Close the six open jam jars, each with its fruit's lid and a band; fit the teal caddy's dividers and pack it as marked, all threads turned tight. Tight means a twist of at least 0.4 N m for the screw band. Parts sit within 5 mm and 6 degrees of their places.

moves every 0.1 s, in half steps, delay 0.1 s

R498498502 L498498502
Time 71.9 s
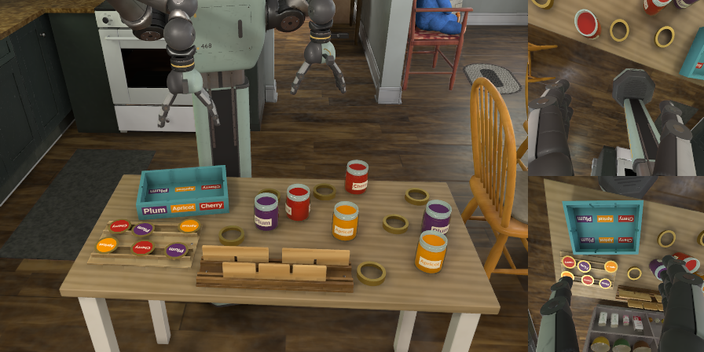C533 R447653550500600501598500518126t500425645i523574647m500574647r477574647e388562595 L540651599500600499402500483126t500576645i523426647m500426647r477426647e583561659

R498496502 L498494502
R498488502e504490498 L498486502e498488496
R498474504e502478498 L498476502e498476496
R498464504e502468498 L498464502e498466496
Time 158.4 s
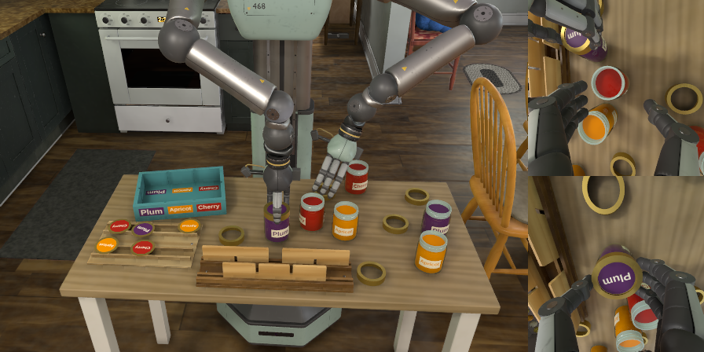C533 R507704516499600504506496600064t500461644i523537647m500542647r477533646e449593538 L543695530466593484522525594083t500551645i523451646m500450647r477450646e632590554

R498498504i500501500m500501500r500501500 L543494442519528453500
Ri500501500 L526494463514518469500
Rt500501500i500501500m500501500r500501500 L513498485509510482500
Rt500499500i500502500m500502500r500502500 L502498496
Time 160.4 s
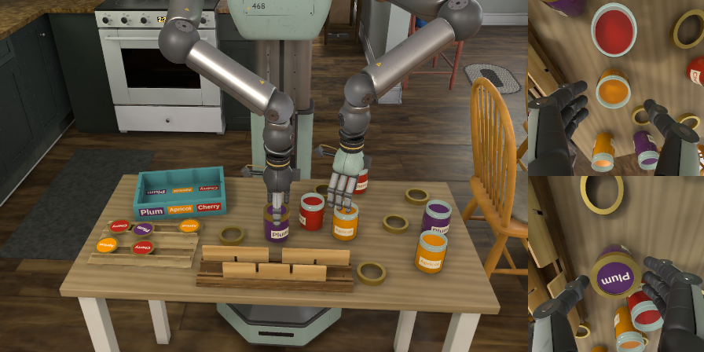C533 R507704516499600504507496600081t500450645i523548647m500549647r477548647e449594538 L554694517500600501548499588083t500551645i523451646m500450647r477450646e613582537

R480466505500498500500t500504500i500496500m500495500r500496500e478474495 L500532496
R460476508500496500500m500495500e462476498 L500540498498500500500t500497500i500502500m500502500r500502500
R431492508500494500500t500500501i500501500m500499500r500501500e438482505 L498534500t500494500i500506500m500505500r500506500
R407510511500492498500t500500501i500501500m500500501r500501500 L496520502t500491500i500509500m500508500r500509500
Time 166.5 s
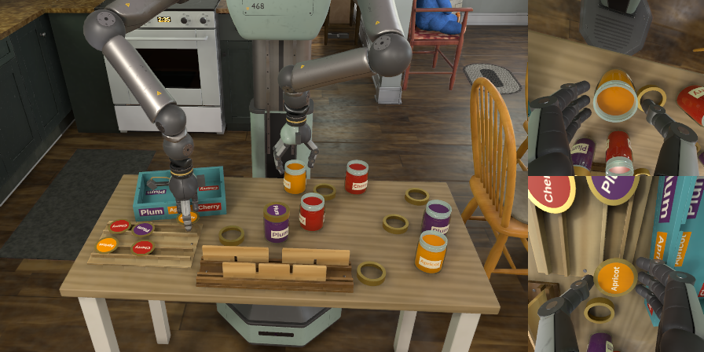C533 R444714523500600504485496599062t500459645i523537647m500539647r477537647e401591555 L522704573500600500600499509076t500547645i523455646m500454647r477455646e574601531

R531462520498530500500 L524452499500498500500t500504500i500495500m500496500r500495500e519460489
R552462533498548502500 L546450497500496500500
R562470539498556502500 L575466492500492502500
R566480540498558500500 L599488489500488502500
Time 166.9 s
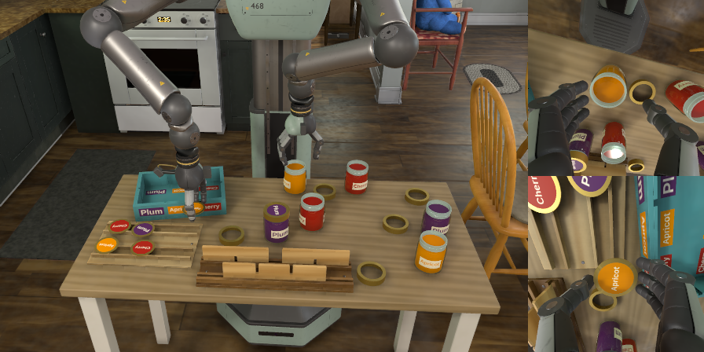C533 R450707527500600503506497600062t500459645i523537647m500539647r477537647e400589555 L527694572500600500599500510081t500550645i523451646m500451647r477451647e579594529

R568486540500560500500 L609502488500486502500
R566486540500560500500e529518486 L605506488500486502500
R564488540500560500500e531518484 L605506488498488500500e654492581
R564488540500560500500 L603506488498488500500e656498607
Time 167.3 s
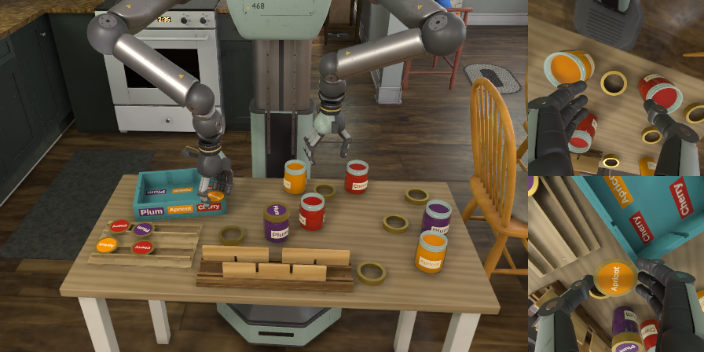C533 R464704535500600502548498587062t500459645i523537647m500539647r477537647e404593554 L549694569499600500598501520083t500551645i523450646m500450647r477450647e608590536

R562488541500560500500 L603506490500486502500e643486624
R562488541498560500500 L605506488500486502500e617470625
R562490541498560498500 L605506486500488500500
R562488539500560498500e549514481 L603506486500488500500
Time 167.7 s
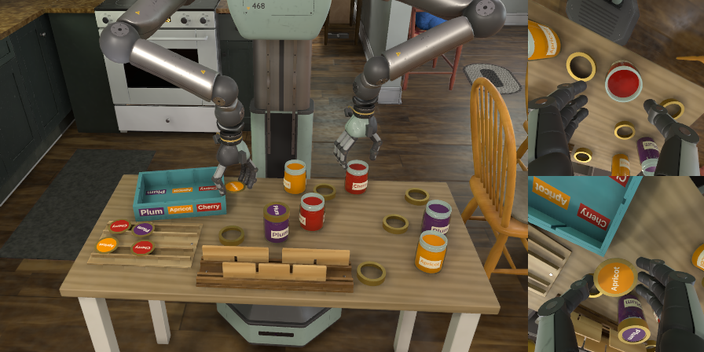C533 R478701543501600501582499557062t500459645i523537647m500539647r477537647e411599551 L572695565498600500596502529083t500551645i523450646m500450647r477450647e639587562

R562488539500560498500e560498471 L601508484498488502500
R560490537500560498500e566486468 L601508486498488502500
R562490541500562498500e570482468 L603510488500486500500
R560488539500560498500e574486474 L599516487500488500500
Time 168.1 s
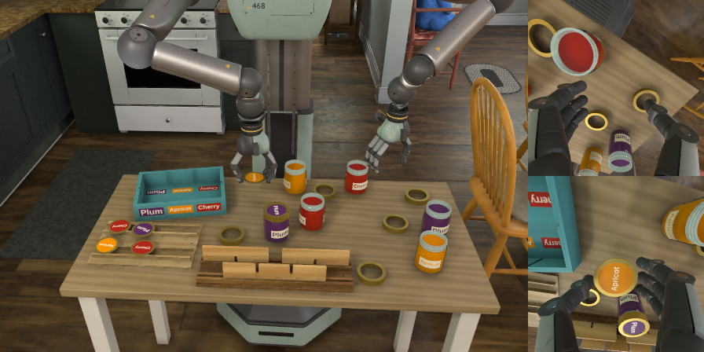C533 R493699552502600500599498516062t500459645i523537647m500539647r477537647e424599545 L596697562497600499592503538083t500551645i523450646m500450647r477450647e653580586

R560488539500560498500e577484476 L585536489500490500500
R560488539500562498500e577492482 L567554492500492500500
R560488539500560498500e579492486 L538552496498494500500
R558490539500558496500e575494492 L514538499
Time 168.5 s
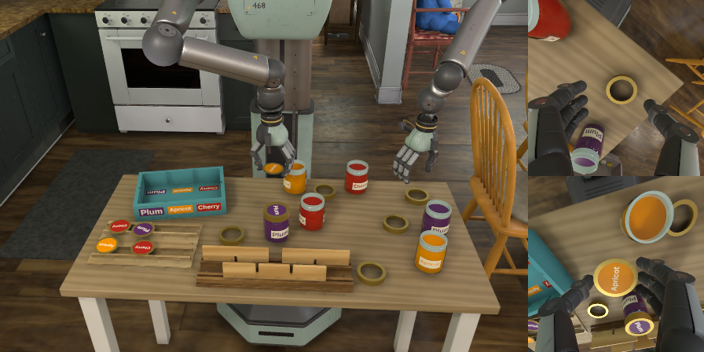C533 R507696560502600499595498470062t500459645i523537647m500539647r477537647e440596540 L615705559497600499589503545083t500551645i523450646m500450647r477450647e655578595

R546490533500548498500e562494495 L502520502
R531492524500534498500e548488497
R515496513500518498500e526488497 L496498504
hold
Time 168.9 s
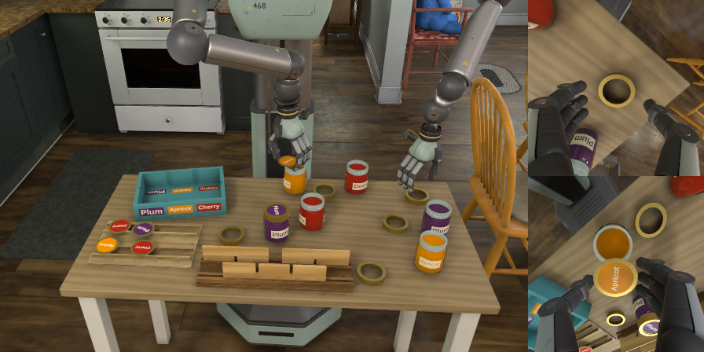C533 R517695566503600498579497439062t500459645i523537647m500539647r477537647e454594538 L617711559497600498589504546083t500551645i523450646m500450647r477450647e654579592

hold
hold
R498498502
hold
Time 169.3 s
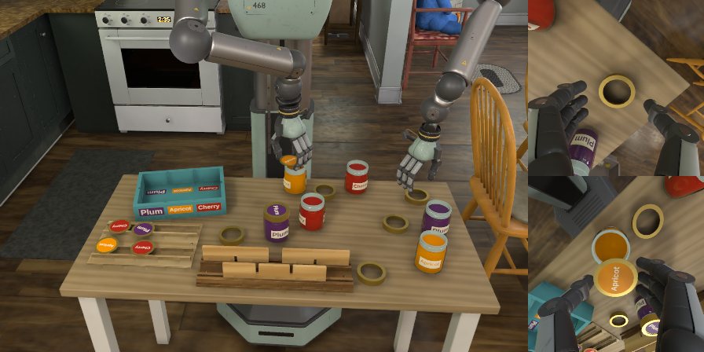C533 R518695567503600498578496437062t500459645i523537647m500539647r477537647e455594538 L617711559497600498589504546083t500551645i523450646m500450647r477450647e654579592

hold
L496496502
L496496502
L498498502
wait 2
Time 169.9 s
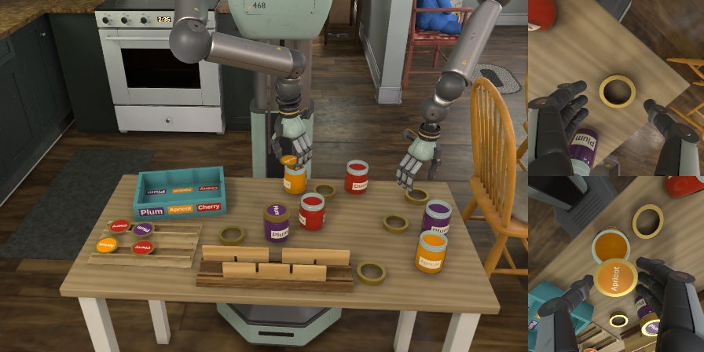C533 R518695567503600498578496437062t500459645i523537647m500539647r477537647e455594538 L617710559497600498589504546083t500551645i523450646m500450647r477450647e654579592

R505506514 L500510500
R513516527500500498500 L502524498e493518484
R520526535500500496500 L504540498
R520532535 L504550498t500496500i500502500m500501500r500502500
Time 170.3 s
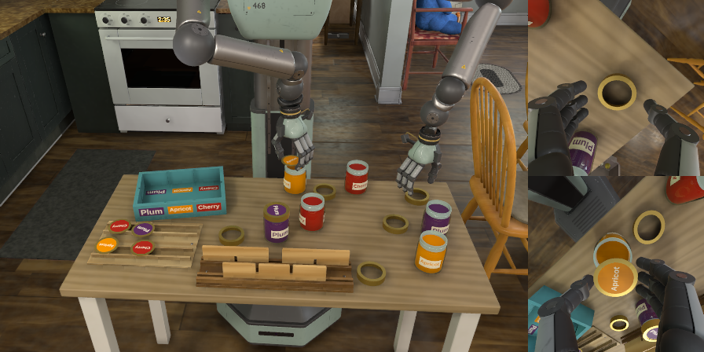C533 R520697570504600498578496437062t500459645i523537647m500539647r477537647e457596539 L617714558497600498588504546083t500551645i523450646m500450647r477450647e654581590

R513530525500500498500 L500540498500500500500t500493500i500506500m500504500r500505500
R501522510t500501500m500499500 L498524502t500490500i500509500m500508500r500509500
R498510504 L498510502t500490500i500511500m500510500r500511500
Rt500499500m500501500 Li500512500m500511500r500512500
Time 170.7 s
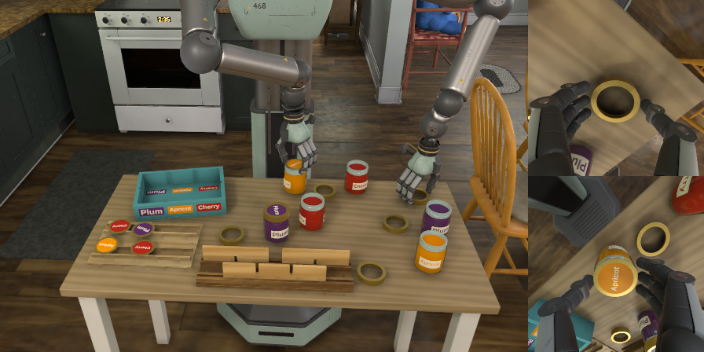C533 R522703574505600498578495437062t500459645i523537647m500539647r477537647e460602541 L618722558497600499588504546071t500544645i523456646m500455647r477456646e651586585

R498498502i500501500r500501500 Lt500507500i500512500m500499500r500512500
Rt500498500i500502500m500501500r500502500 Lt500495500i500502500m500503500r500502500
Rt500498500m500502500 L500492502t500478496i500505499m500509499r500505499
Rt500496500i500504500m500504500r500504500 L500484502t500462491i500510498m500517498r500510498
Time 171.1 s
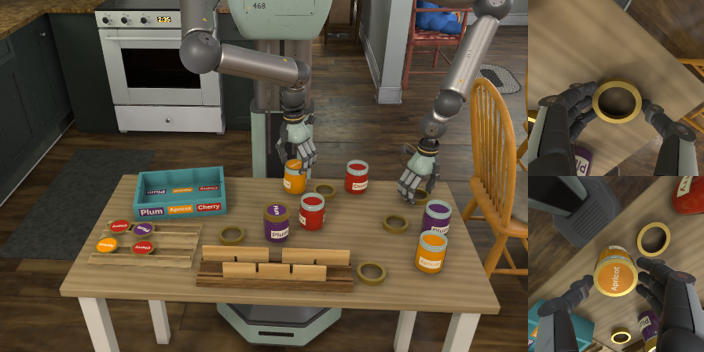C533 R522703574505600498578495437064t500458645i523538647m500540647r477538647e460602541 L618722558497600498589503546068t500544645i523465646m500458647r477465647e651586585

Ri500506500r500506500 L498472502t500462489i500516497m500520497r500516497
Ri500505500 L498466502t500462488i500520496m500525496r500520496
L498470502t500463488i500521496m500526496
R498498502 L498480500
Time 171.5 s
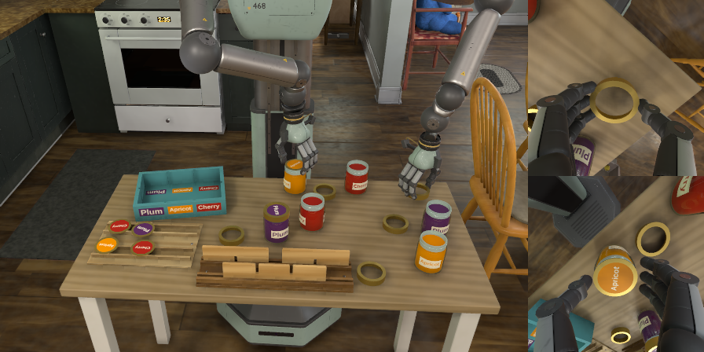C533 R522703574505600498578495437071t500455645i523544647m500543647r477543647e460602541 L618717558497600498589504546064t500539645i523464646m500457647r477464647e653583588

L498490502
hold
hold
hold
hold
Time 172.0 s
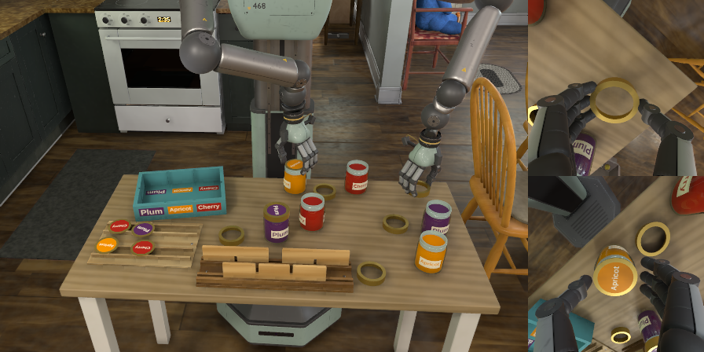C533 R522703574505600498578495437071t500455645i523544647m500544647r477544647e460602541 L618715558497600498589504546064t500539645i523464646m500457647r477464647e653582590

hold
R496500502
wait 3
R498486504500502498500 L498482502
R496476504496506496500 L496462502
